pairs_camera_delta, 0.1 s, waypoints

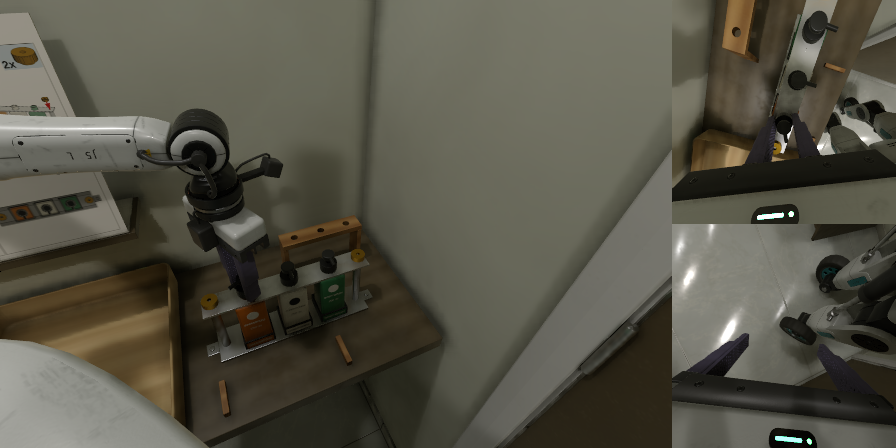R 160 953 243, -29 59 76, 11 -76 64, 128. L -152 103 535, 1 76 65, 75 43 -51, 30. Base. Head 32 40. Camera 1370, 0 -77 -64

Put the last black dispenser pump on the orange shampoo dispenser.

R: position x=-1 y=+0 z=+0 rotation rx=+0.4 ry=-0.2 rz=+0.1 | L: position x=-1 y=+1 z=+0 rotation rx=+0.0 ry=+21.0 rz=+17.7 grip=-30 | base forward=+0 left=+0 turn_left=+0.0 | head pan=-0.5 tilt=+0.0
